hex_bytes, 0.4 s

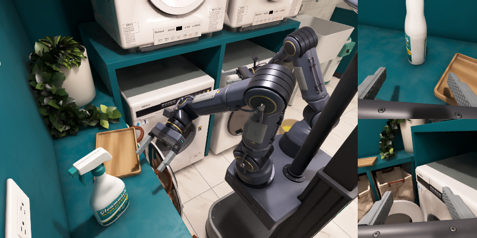R 262 557 989, -99 14 -8, -8 1 100, 80. L -87 550 438, -59 43 -68, -72 9 69, 99. Camera 1547, 1 65 76, 100 -1 0

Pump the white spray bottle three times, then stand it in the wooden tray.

8007FE80580080080046D8BA7B89BA8218266E4193
